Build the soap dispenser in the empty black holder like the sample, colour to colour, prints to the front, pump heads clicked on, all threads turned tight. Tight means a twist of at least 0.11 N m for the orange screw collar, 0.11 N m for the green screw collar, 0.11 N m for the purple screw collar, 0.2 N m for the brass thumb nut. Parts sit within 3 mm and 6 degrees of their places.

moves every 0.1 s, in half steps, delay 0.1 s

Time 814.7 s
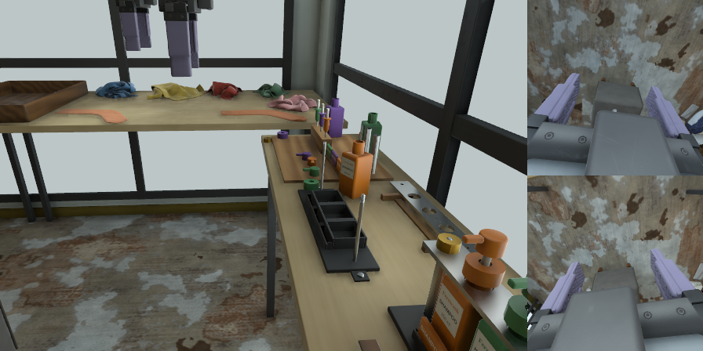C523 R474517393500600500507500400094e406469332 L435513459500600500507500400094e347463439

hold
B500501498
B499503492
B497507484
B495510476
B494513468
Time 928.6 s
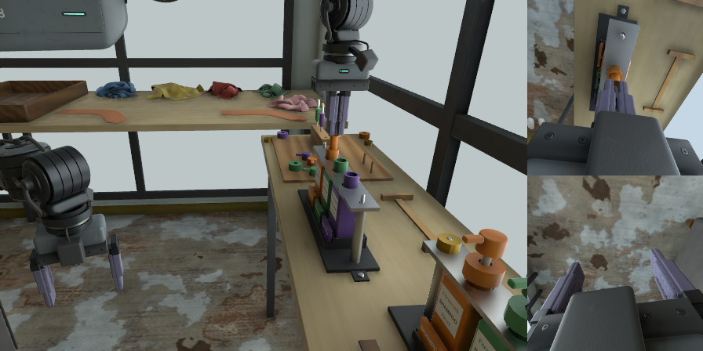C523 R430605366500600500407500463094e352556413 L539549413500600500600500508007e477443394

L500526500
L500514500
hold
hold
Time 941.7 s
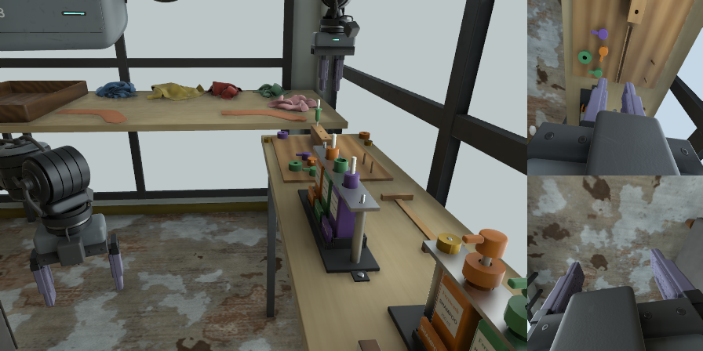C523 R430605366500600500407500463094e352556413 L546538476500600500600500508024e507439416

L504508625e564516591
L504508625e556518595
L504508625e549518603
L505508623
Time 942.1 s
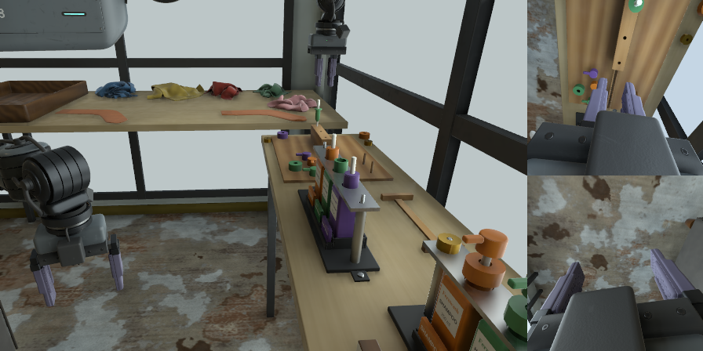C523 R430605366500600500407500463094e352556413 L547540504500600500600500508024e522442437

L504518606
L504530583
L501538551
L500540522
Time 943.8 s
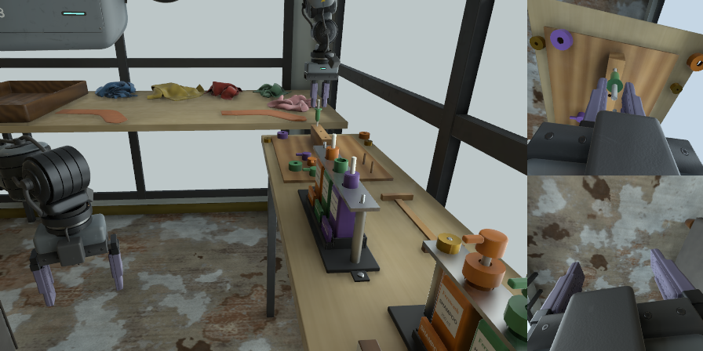C523 R430605366500600500407500463094e352556413 L548561527500600500600500508024e532454465

hold
L500500500500500500476
hold
hold
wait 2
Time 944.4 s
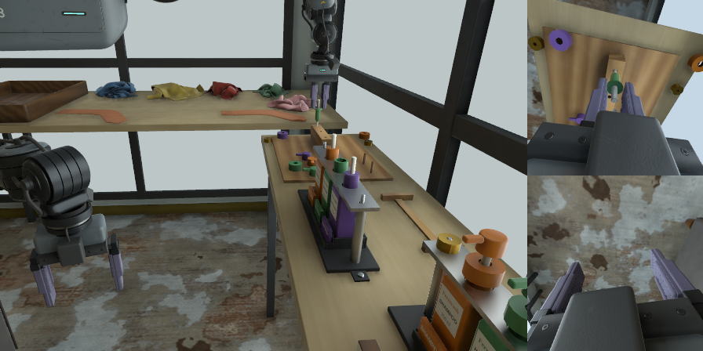C523 R430605366500600500407500463094e352556413 L548561527500600500600500508015e532455465

hold
L500498500
L500486500
L500472500
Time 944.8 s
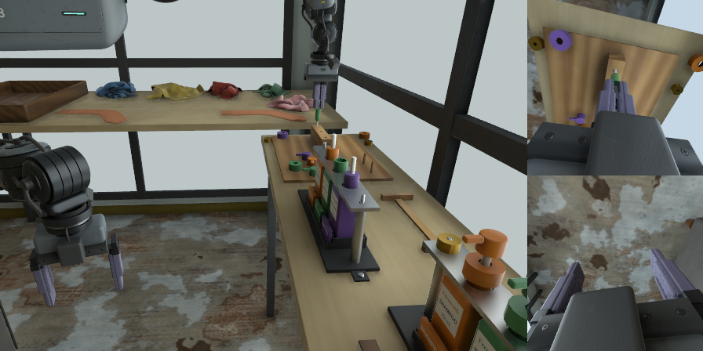C523 R430605366500600500407500463094e352556413 L548561527500600500600500508007e532455465

L502466499
L500462500
L500462500
L499460498
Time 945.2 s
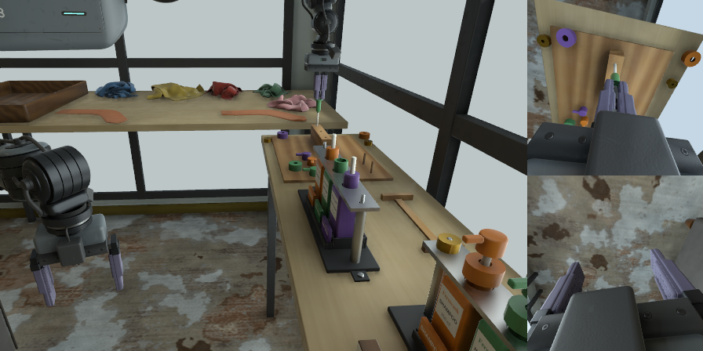C523 R430605366500600500407500463094e352556413 L548553527500600500600500508007e532452462

L499446494
L500436482e484456477
L498444452e474442457
L496458420e469452428
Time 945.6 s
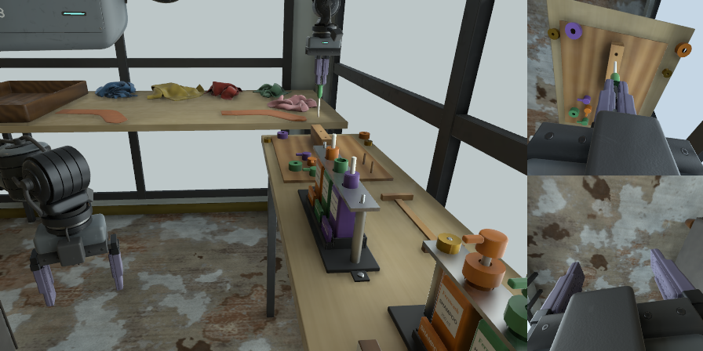C523 R430605366500600500407500463094e352556413 L548541524500600500600500508007e529446458

L494466394e463466404
L492470381e454470395
L493472378e445472398
L496470379
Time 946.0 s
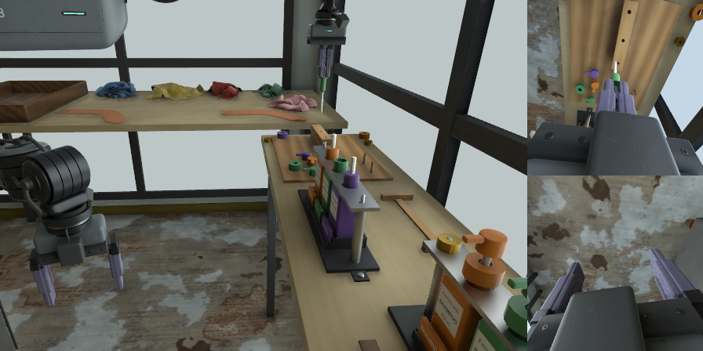C523 R430605366500600500407500463094e352556413 L546533500500600500600500508007e521437439

L495470377
L495470377
L493470378
L493470378
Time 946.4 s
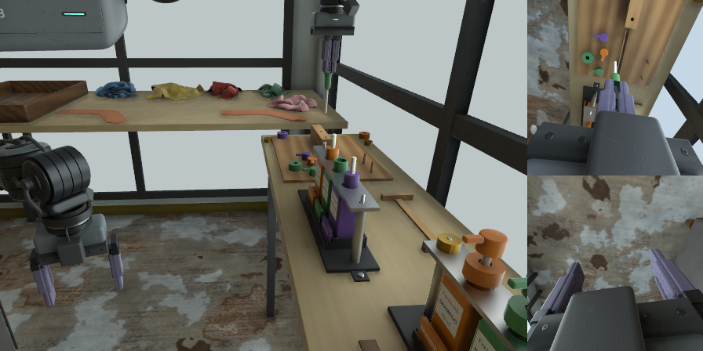C523 R430605366500600500407500463094e352556413 L545526473500600500600500508007e505432418

L493470378e418480447
L496470379e419480458
L496470379e423484467
L494470380e428482478
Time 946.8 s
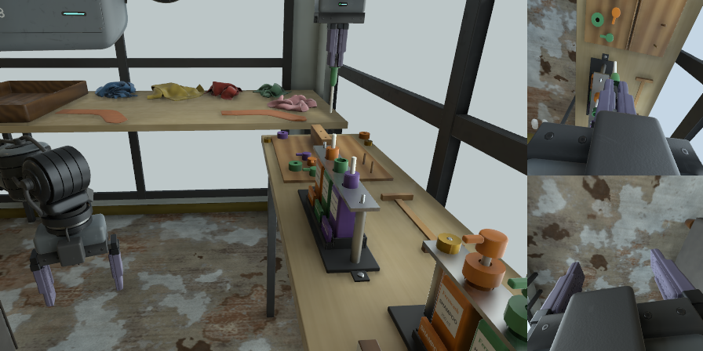C523 R430605366500600500407500463094e352556413 L543520445500600500600500508007e486429406

L493468378e435466495
L495472377e445470501
L496490381e461492493
L495512386e477510485
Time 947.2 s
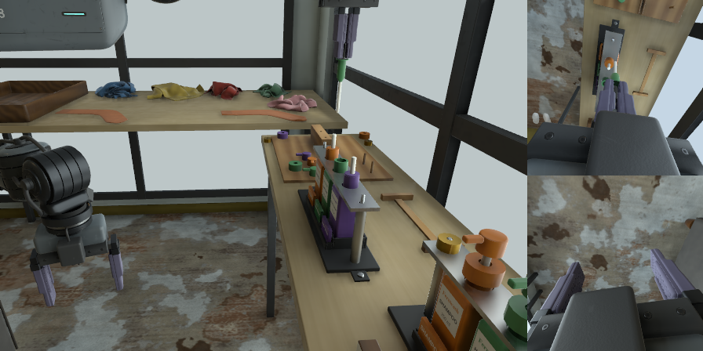C523 R430605366500600500407500463094e352556413 L541513418500600500600500508007e471423403

L495536400e490522480
L496556421e500530478
L497558454
L500548482
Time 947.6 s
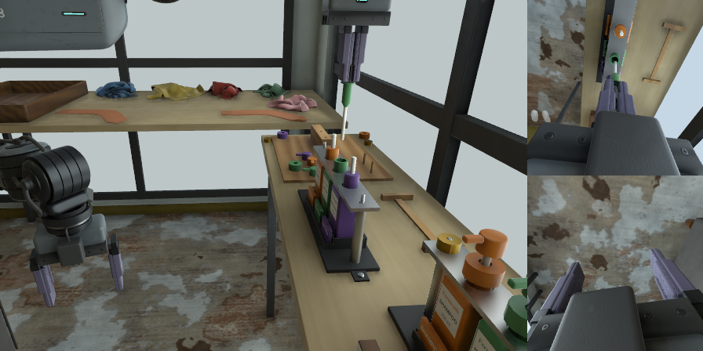C523 R430605366500600500407500463094e352556413 L539522398500600500600500508007e468428399

L501528497
L501510502
hold
hold
L501512502
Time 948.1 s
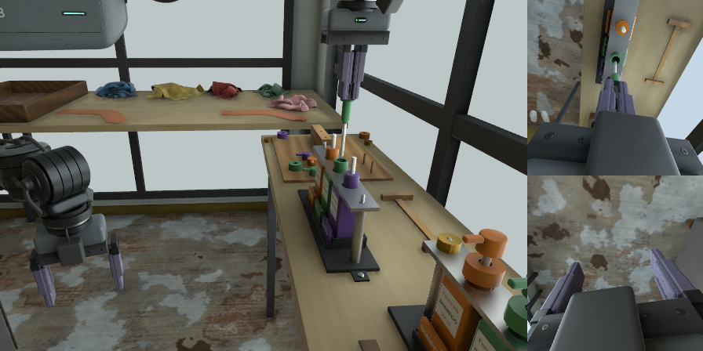C523 R430605366500600500407500463094e352556413 L540528397500600500600500508007e469431397

L502528504
L501546502
L500558500502500499500
L500560500
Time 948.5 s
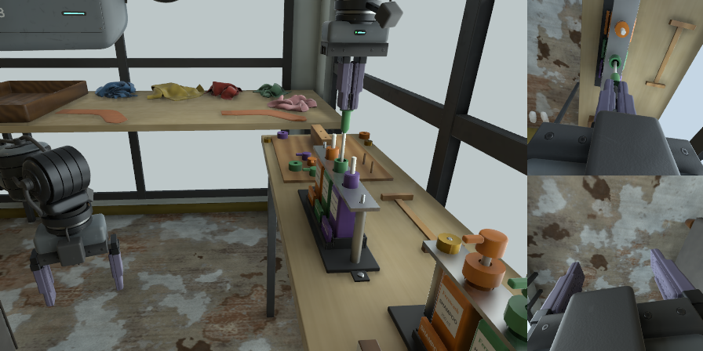C523 R430605366500600500407500463094e352556413 L540534397500600500600500508007e471435395

L498554501
L500542500
L500532500
L500532500
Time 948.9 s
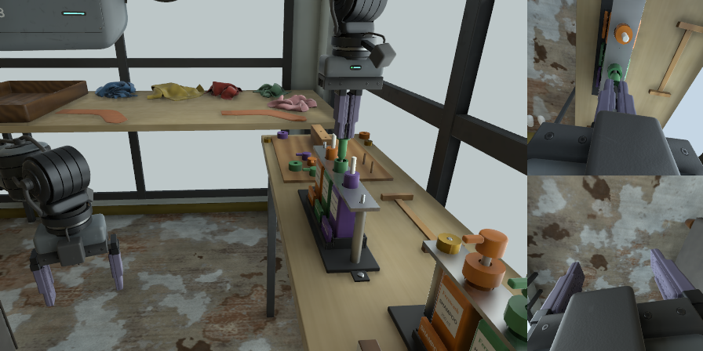C523 R430605366500600500407500463094e352556413 L540545398500600501600500508007e473442393

L500538500e513516498
L500534500
L500526500
L500514500
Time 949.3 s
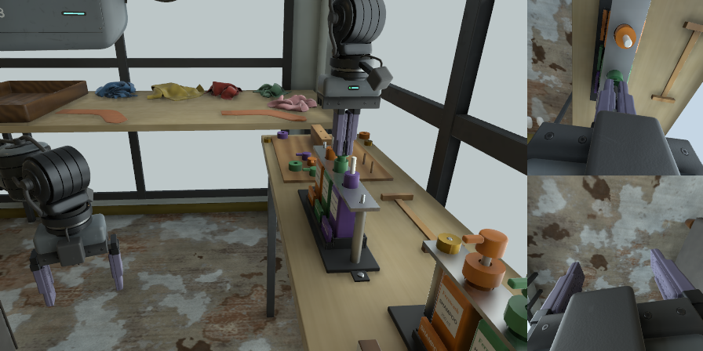C523 R430605366500600500407500463094e352556413 L540553397500600501600500508007e475446392

hold
hold
L500500500500500500531
hold
hold
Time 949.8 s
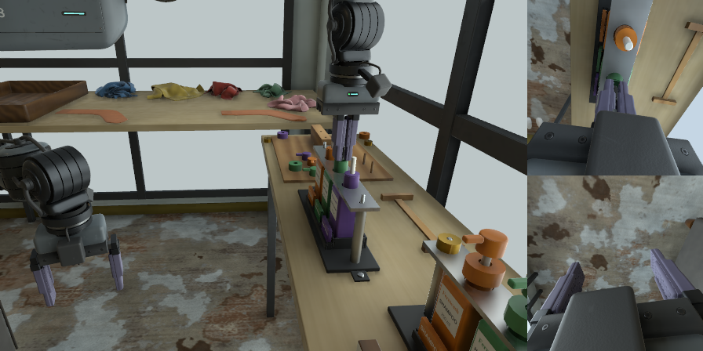C523 R430605366500600500407500463094e352556413 L540555397500600501600500508007e475447392

hold
hold
hold
L500488500
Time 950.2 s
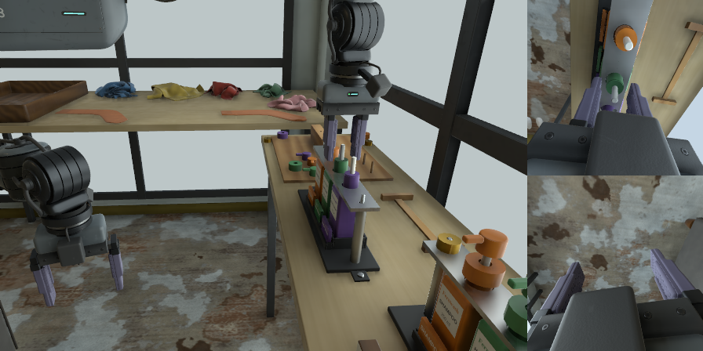C523 R430605366500600500407500463094e352556413 L540555397500600501600500508038e475447392

L500470500
L501446502
L500422504
L495422521501494502500
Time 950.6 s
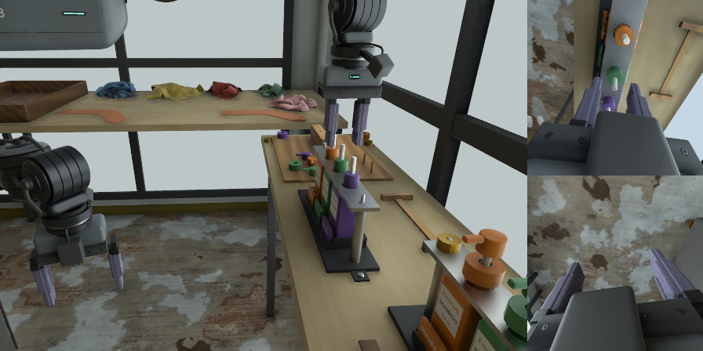C523 R430605366500600500407500463094e352556413 L540546398500600500600500508038e474443392

L487444547501484502500
L479472575500474500500
L472492601500464500500e497476513
L470508614500460500500e513484513
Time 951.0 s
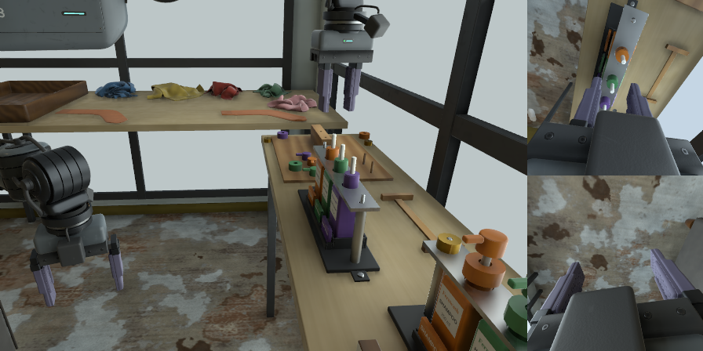C523 R430605366500600500407500463094e352556413 L536535410500600500597500523038e470435395

L470524614500460500500e528498511
L470536611500462500500e543508510
L470540611500462500500e557514516
L470538611501460502500e567516522
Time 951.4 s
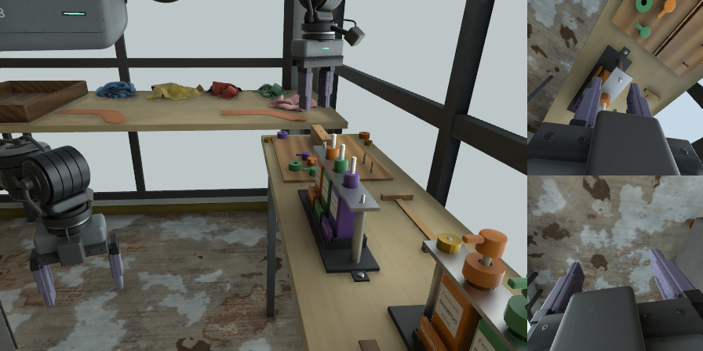C523 R430605366500600500407500463094e352556413 L530541436500600500586500551038e476434398

L469538612503460501500e575520530
L469538612502462499500e583520541
L470540611500462500500
L471540613500462500500
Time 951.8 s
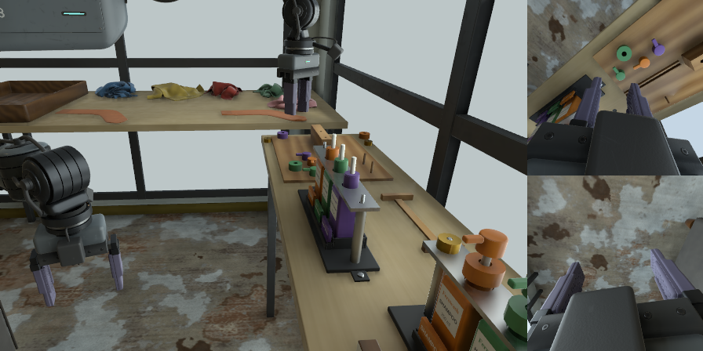C523 R430605366500600500407500463094e352556413 L523550461500600500567500575038e493437405

L470538611500462500500
L470536609500462500500
L470538611500460500500
L471538613502462499500
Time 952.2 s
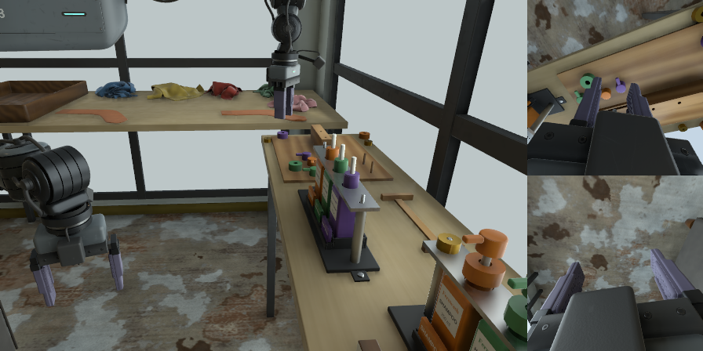C523 R430605366500600500407500463094e352556413 L517558486500600499541501591038e515445422

L470538611502462499500
L470538609500462500500
L470538611500462500500
L472542601500464500500
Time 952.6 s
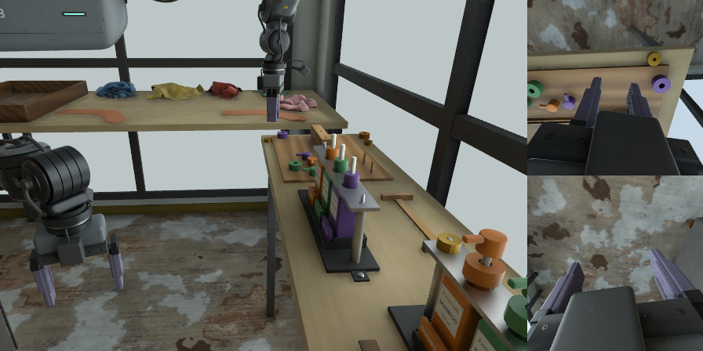C523 R430605366500600500407500463094e352556413 L511567510500600500513500599038e530456449

L477546579500472500500
L485548550500482500500
L495546521502492499500
L500536504
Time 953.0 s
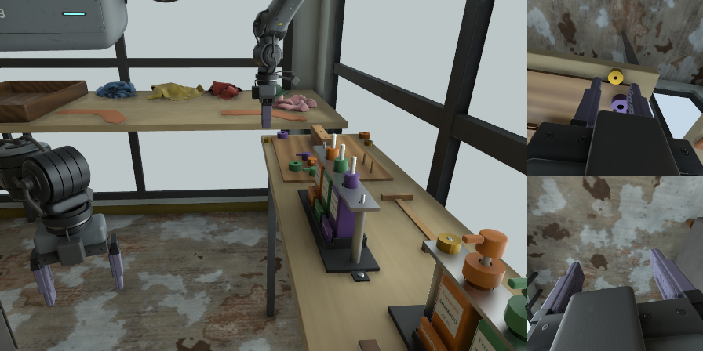C523 R430605366500600500407500463094e352556413 L507577526500600499494501600038e534464472

hold
L502502499500500500500
hold
hold
L499516498
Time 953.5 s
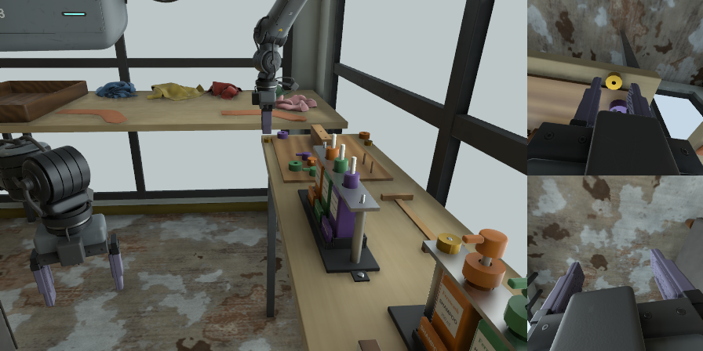C523 R430605366500600500407500463094e352556413 L507581526500600500494500600038e534465475

L499532498
L500536500
L500534500
L499520498
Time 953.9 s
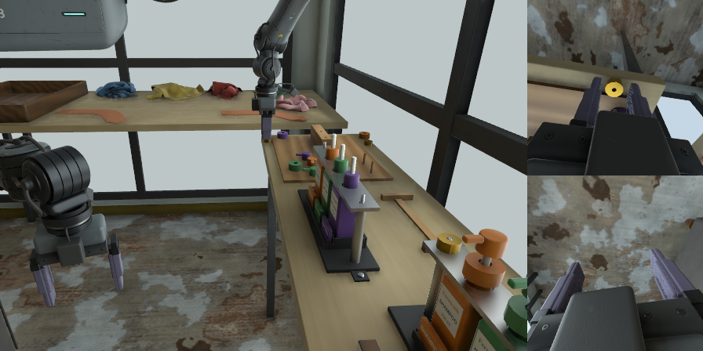C523 R430605366500600500407500463094e352556413 L507586526500600500494500600038e534467478

L500506500
hold
hold
L500500500500500500479
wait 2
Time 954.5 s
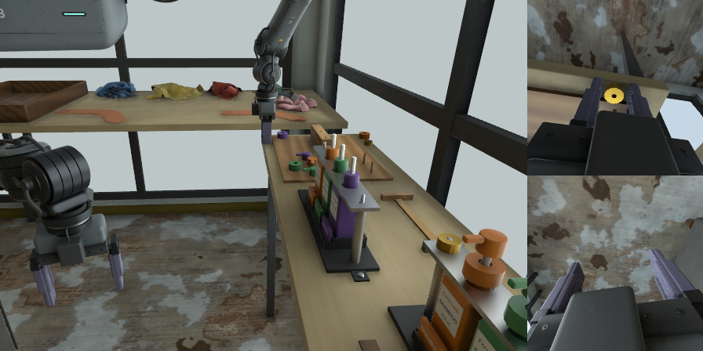C523 R430605366500600500407500463094e352556413 L507589526500600500494500600038e534468480

hold
hold
hold
L500496500
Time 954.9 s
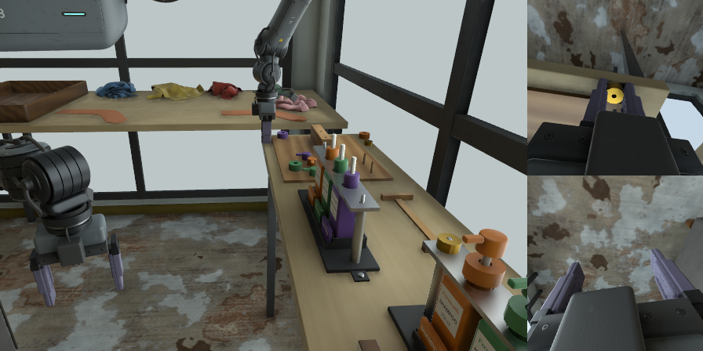C523 R430605366500600500407500463094e352556413 L507589526500600500494500600023e534468480

L502478499
L502458495500496500500
L508450476500484500500
L517452449500472500500
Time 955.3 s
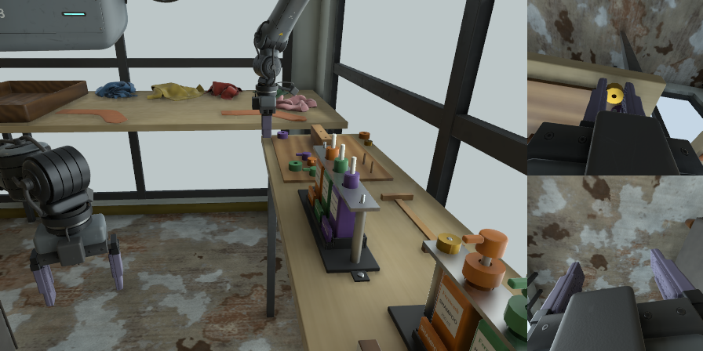C523 R430605366500600500407500463094e352556413 L507583525500600500491500600023e534466476

L527458420500454500500
L534462398498440501500
L536464388498436501500
L536464388501434502500
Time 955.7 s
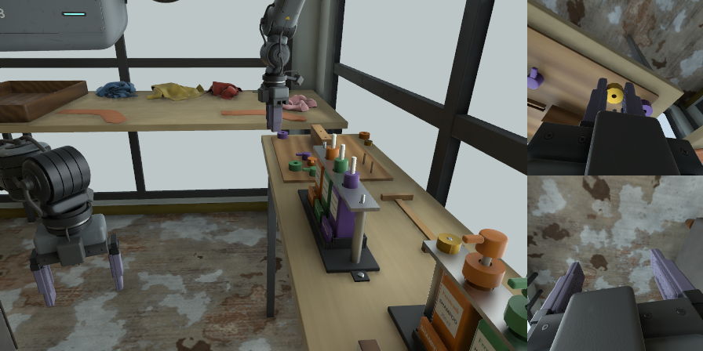C523 R430605366500600500407500463094e352556413 L513573506500600500455501589023e532455457

L536464388501434502500
L536464388500434500500
L537464390500432500500
L537464390500432500500
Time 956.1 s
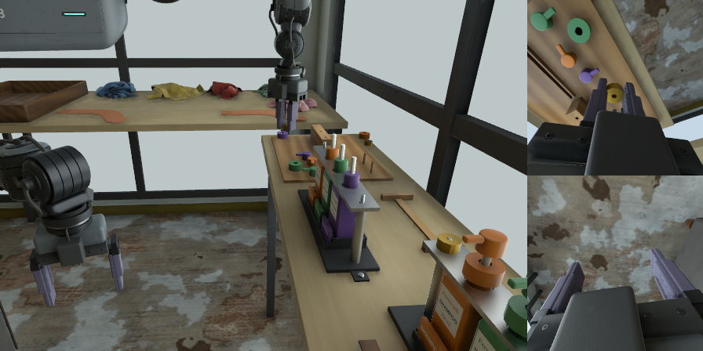C523 R430605366500600500407500463094e352556413 L521565480500600500417500556023e520440434

L537464390500434500500e428440449
L536464388498434501500
L538464387498432501500
L538464389500434500500
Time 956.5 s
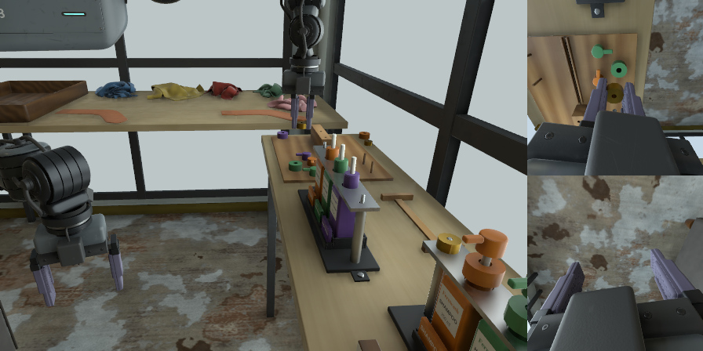C523 R430605366500600500407500463094e352556413 L529557456500600500400500508023e504427422

L536466393500436500500
L532470399500438500500
L526482422500452500500
L518494446499468498500
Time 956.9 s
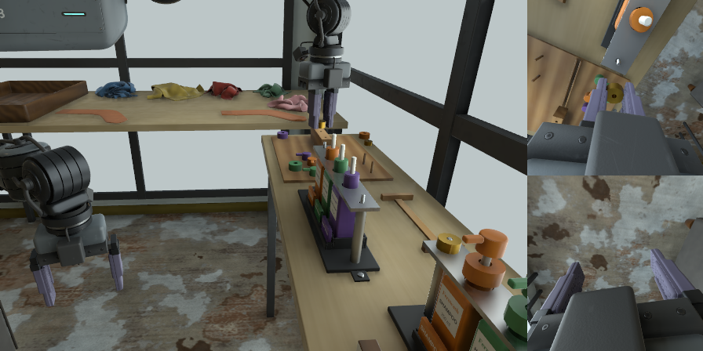C523 R430605366500600500407500463094e352556413 L536550432500600500407500463023e492420417

L509500473497482499500e503496505
Le504496507
hold
hold
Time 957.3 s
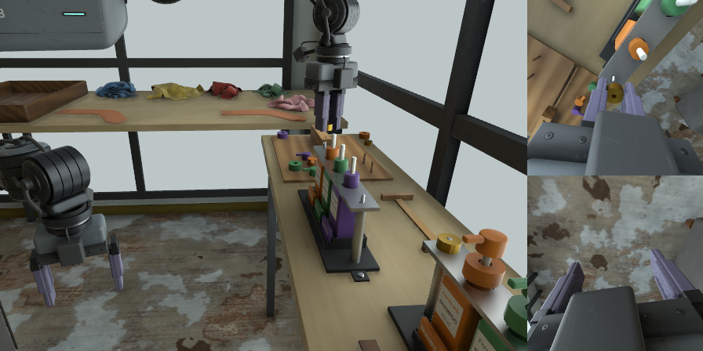C523 R430605366500600500407500463094e352556413 L538550427500600499412500452023e492420418

L500508500500480500500
L501516502501460502500
L501518502501456502500
L501516502502458499500e518502513
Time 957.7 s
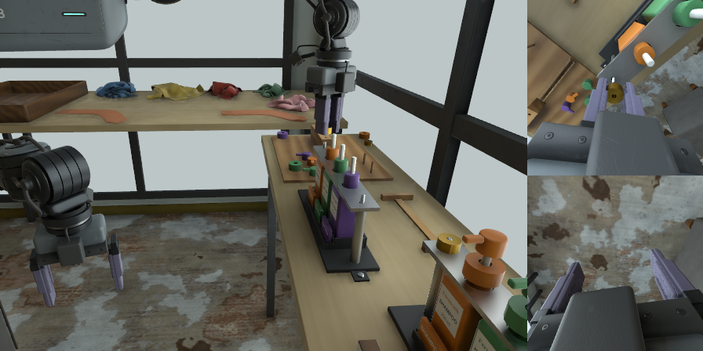C523 R430605366500600500407500463094e352556413 L538552428499600500423499436023e493420419

L501516502502462499500e540482563
L503512501500472500500e551476593
L503508501499482498500e540486580
L500506500e524496544
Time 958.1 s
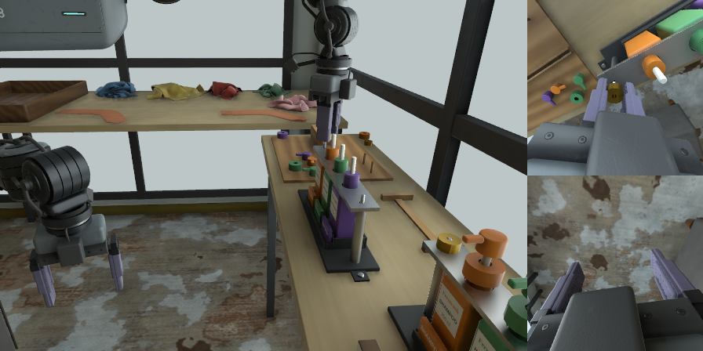C523 R430605366500600500407500463094e352556413 L538555428500600500442500419023e501418430

L497508499500498500500e512502514
L500508500
L500508500
L500508500
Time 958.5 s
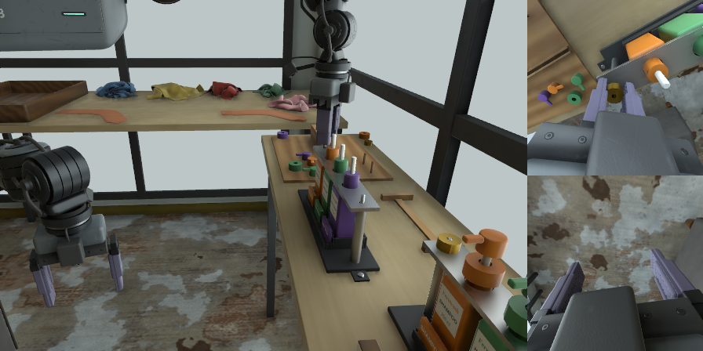C523 R430605366500600500407500463094e352556413 L538557428500600500443500417023e505418436

L500510500
L500508500
L500506500
L500504500
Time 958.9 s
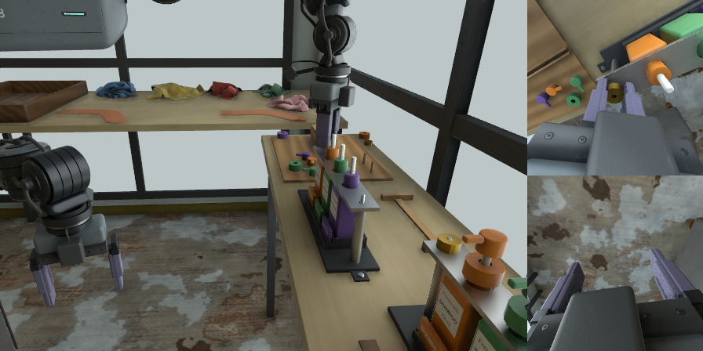C523 R430605366500600500407500463094e352556413 L538559428500600500443500418023e506419435

hold
hold
L497502499500546500500
L497502499500594500500
L497502499500610500500
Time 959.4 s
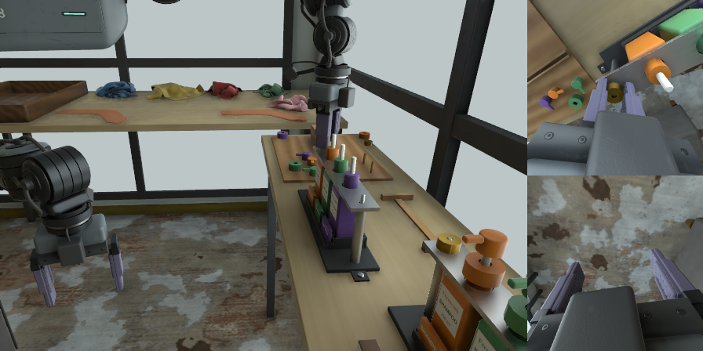C523 R430605366500600500407500463094e352556413 L538559428500600500432500427023e506420433

L496502500500612500500e471518438
L496502500500612500500
L496502500500610500500
L496502502500610500500
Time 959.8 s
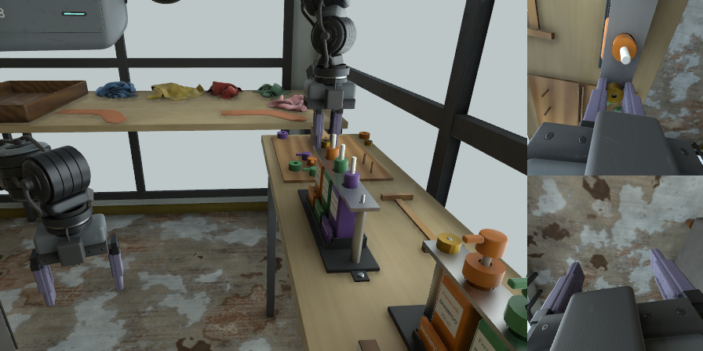C523 R430605366500600500407500463094e352556413 L537559427500600500400500503023e500423422

L496500502500612500500
L497500504502612499500
L497500504502612499504e485520470
L498500505500612500500
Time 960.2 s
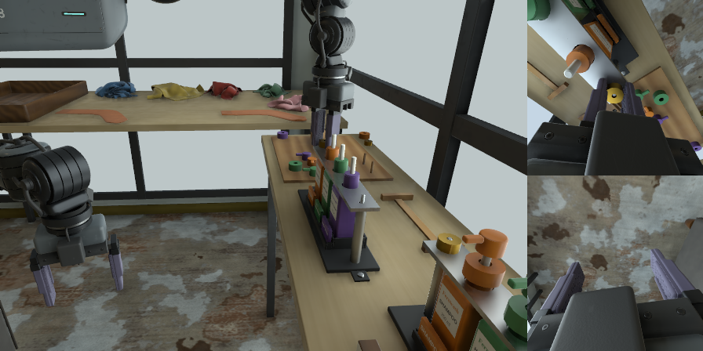C523 R430605366500600500407500463094e352556413 L537559428500600500436500577023e495427413

L500500504500610500500
L500500504500610500500
L502500504500612500500e488524477
L502500504500612500500
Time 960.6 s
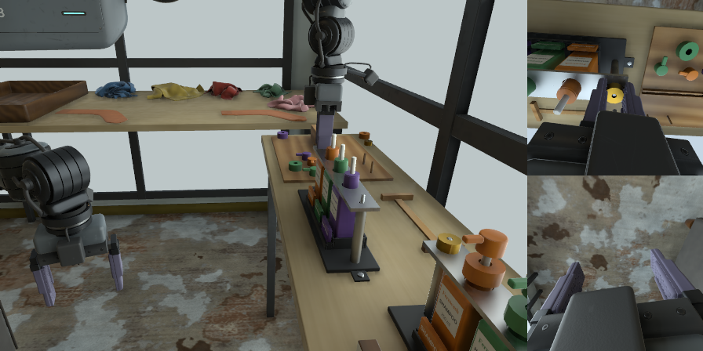C523 R430605366500600500407500463094e352556413 L536559429500600500516500599023e492432407

L502500504500610500500
L504500503500612500500e492524479
L504500503500612500500
L503500501500610500500
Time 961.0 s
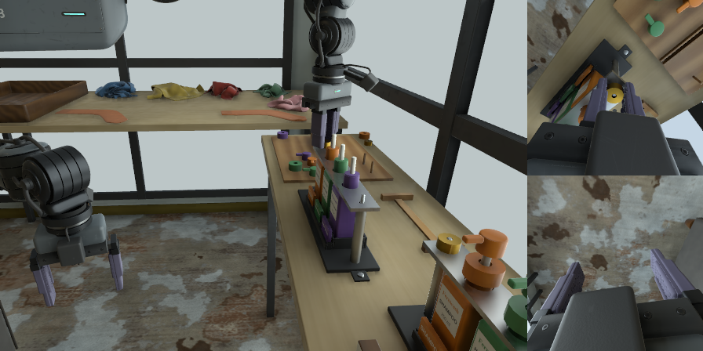C523 R430605366500600500407500463094e352556413 L537559429500600500585500552023e490438402

L503500501500610500500e492526484
L504500500500612500500
L504500498500612500500
L504500498500612500500e493526486
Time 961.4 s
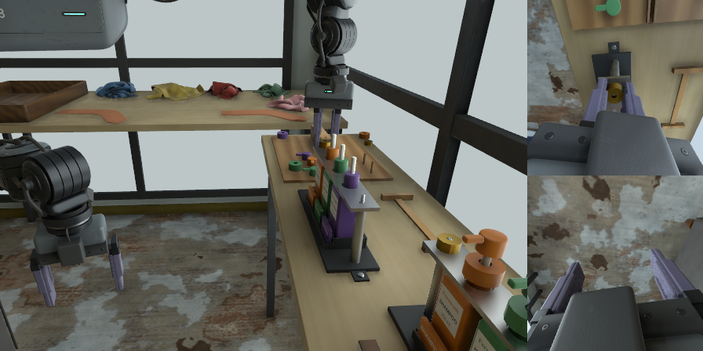C523 R430605366500600500407500463094e352556413 L538559429500600500596500470023e488444398

L501500497500612500500
L501500497500610500500
L501500497500610500500e492524488
L501500497500612500500
